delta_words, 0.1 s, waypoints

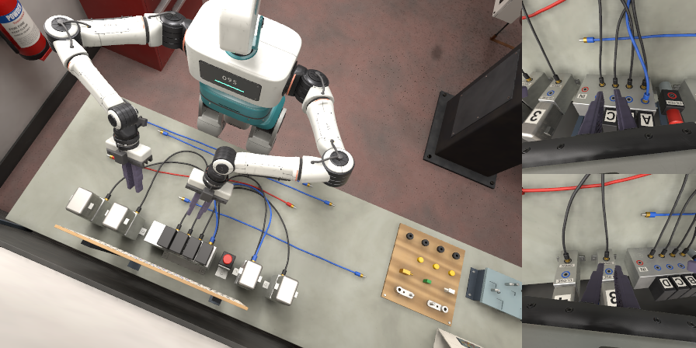R -279 1085 301, -2 85 -52, 88 -23 -41, 21. L -85 1087 221, -34 86 -38, 92 23 -31, 21. Base. Camera 1241, 11 94 31, 99 -12 0

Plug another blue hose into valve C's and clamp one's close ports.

R right 9 near 1 tipaway 1 cw 4 tipleft 1 open 3 L right 28 down 3 near 9 ccw 4 tipright 1 B500500500
